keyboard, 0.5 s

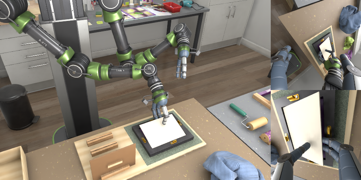R 134 750 771, 13 95 -28, -42 31 85, 29, tips 0 -24 145, 12 23 147, -12 23 147. L 239 605 937, -4 85 -53, -6 -53 -85, 126, tips 0 75 145, 12 -74 147, -12 -74 147. Base. Camera 809, 1 60 80, 100 -1 0

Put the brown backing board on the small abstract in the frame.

R> a6 r3 w11 i3 j1
